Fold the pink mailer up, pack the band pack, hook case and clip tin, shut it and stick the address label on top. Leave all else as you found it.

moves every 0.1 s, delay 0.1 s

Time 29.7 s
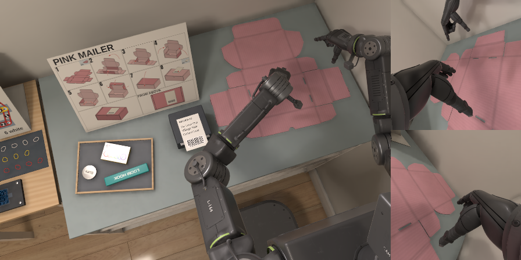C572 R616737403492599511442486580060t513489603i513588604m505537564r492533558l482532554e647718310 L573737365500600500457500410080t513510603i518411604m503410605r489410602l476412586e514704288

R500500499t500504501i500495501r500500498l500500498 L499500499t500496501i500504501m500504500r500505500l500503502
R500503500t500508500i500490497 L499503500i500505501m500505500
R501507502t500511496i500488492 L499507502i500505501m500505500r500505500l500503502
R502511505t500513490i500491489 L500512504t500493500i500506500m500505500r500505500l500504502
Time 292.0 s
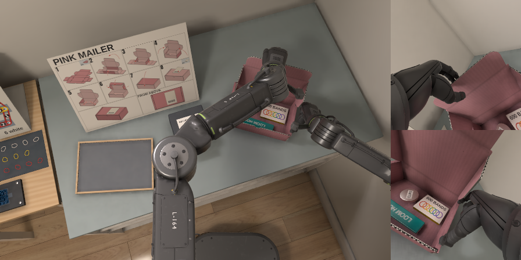C572 R589748345476597506525500597060t513490602i513589603m505537562r491533556l482533550e649691269 L563705369507596525473526407026t513480605i520441605m505441605r492466556l483467550e495665289

R500513498498500500500
hold
hold
Rt496504501
hold
hold
hold
R500514497
hold
hold
hold
hold
hold
hold
hold
hold
hold
hold
hold
hold
Ri500486503
hold
hold
hold
hold
hold
hold
Rt495504500
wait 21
Lt500498500m500501500
Lt500493500i500505500m500505500
hold
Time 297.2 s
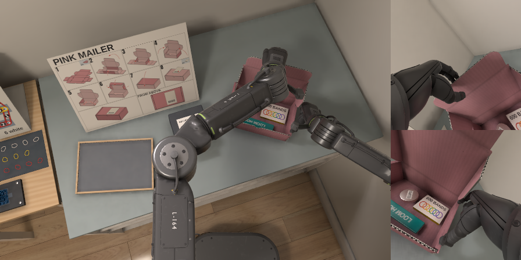C572 R589748345476597506525501597060t513491602i513589603m505537562r491533556l482533550e649691269 L563705369507596525473526407023t513478605i520442605m505442605r492466556l483467550e495665289

Li500505500m500505500
Lt500495500i500505500m500505500
Lt500495500i500505500m500505500
Lt500495500i500505500m500505500
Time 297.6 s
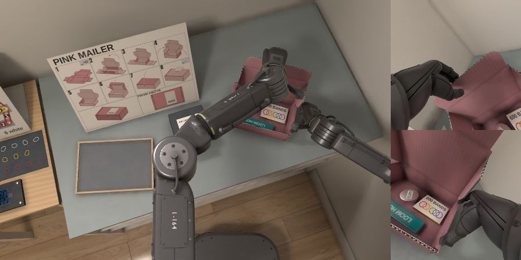C572 R589748345476597506525501597060t513491602i513589603m505537562r491533556l482533550e649691269 L563705369507596525473526407010t513472605i520449605m505449606r492466556l483467550e495665289

Lt500495500i500506500m500506500
Lt500495500i500505500m500506500
Lt500495500i500506500m500506500
Lt500492497i499504498m500504498
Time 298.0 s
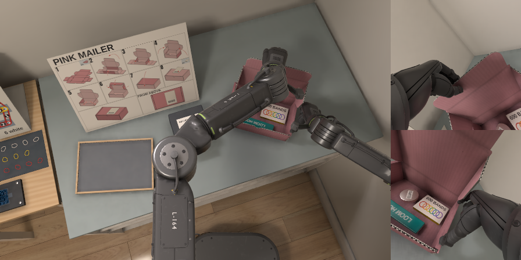C572 R589748345476597506525501597060t513491602i513589603m505537562r491533556l482533550e649691269 L563705369507596525473526407001t513468605i520454606m505454606r492466556l483467550e495665289

Lt502478489i497510495m499510494r500500498l500500498
Lt505466479i496516491m498515489
Lt506464477i496518491m498517489r500500497
Li497519490m498518488l501500498
Li497519490r500500498
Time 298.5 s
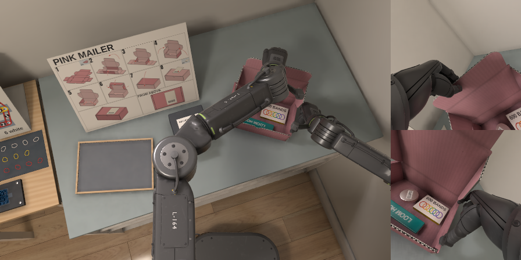C572 R589748345476597506525501597060t513491602i513589603m505537562r491533556l482533550e649691269 L563705369507597525473526407000t513464604i519455605m505455605r492467553l483467547e495665289

Lr500500498l501500498
Ri499486503 Lr500500498l500500498
hold
L498500498504500499500t505466478r500500498l500500498
L497501494511499497500
L497502491517500495500
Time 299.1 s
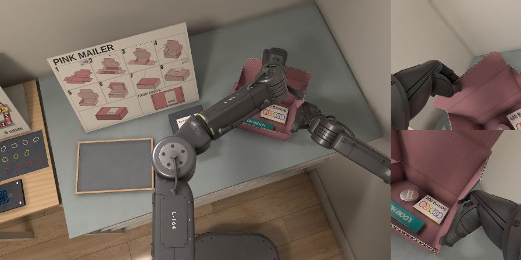C572 R589748345476597506525500597060t513490602i513589603m505537562r491533556l482533550e649691269 L563705368508595530474531409000t513464604i519455605m505455605r492467550l482467545e493666288

L497503492520500493500r500499498l500499499
L498503494521500493500e481522494
L499503497521500493500e487524494
L499504499522500493500
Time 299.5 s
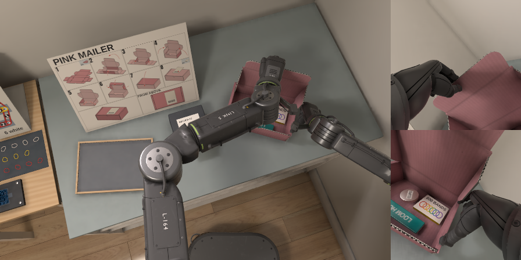C572 R589748345476597506525501597060t513491602i513589603m505537562r491533556l482533550e649691269 L563705366514584552477554419000t512464604i519455605m505455605r492466548l482466544e486673286

L499505498522500493500
L498507496521500494500
L498510494520500494500t505467479r499499499l500499499
L497512492517500495500
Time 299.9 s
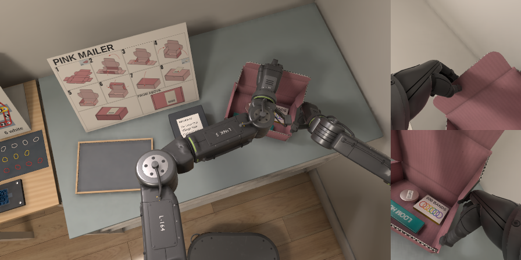C572 R589748345476597506525501597060t513491602i513589603m505537562r491533556l482533550e649691269 L562706365520568571482573435000t512464603i519454605m505455606r492466548l482466544e484684283

L496514490515500496500
L496515488512500497500t505469480i496521489m498520487r500499499
L495517486509500497500e494518490
L495520485506500498500
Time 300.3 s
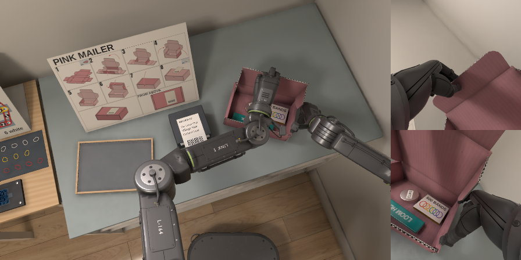C572 R589748345476597505525501597059t513491602i513590603m505537562r491533556l482533550e649691269 L561708361523555581485584447000t513462603i519453606m506454606r491465547l482465543e481692279

L495523484505500499500t505470482m498521486r500499500
Rt496503500 L495524485504500499500t505469480i496521490m498520488
L495524486
Ri500485504 L496523490
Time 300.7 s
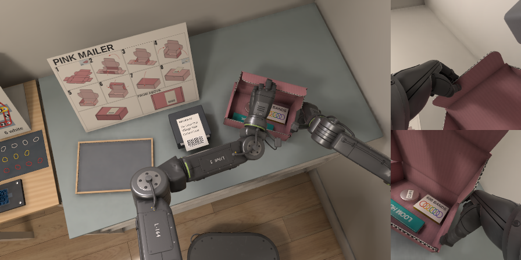C572 R589748345476597505525501597059t513491602i513590603m505537562r491533556l482533550e649691269 L559713354524549584487587453000t512463603i519454606m505454605r492464547l482465543e479697276

L498522494t506467478i496520490m498519488
L499519499498500501500
L500515502
L501512503i496518490m498519489
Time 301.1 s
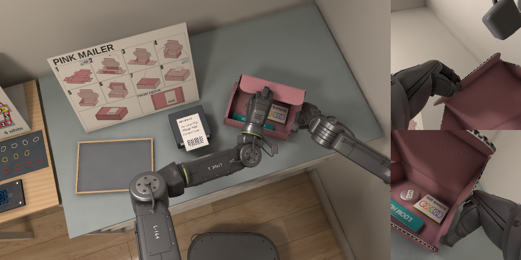C572 R589748344476597505525501597059t513492602i513590603m505537562r491533556l482533550e649691269 L558716351524548584487588454000t513464604i520454605m506453605r492464547l482465543e478699274

hold
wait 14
Lt505465477i496518492m498519490
L500511502t502479489i498510496m499511495
L499514498t500498500i499501500m500501500
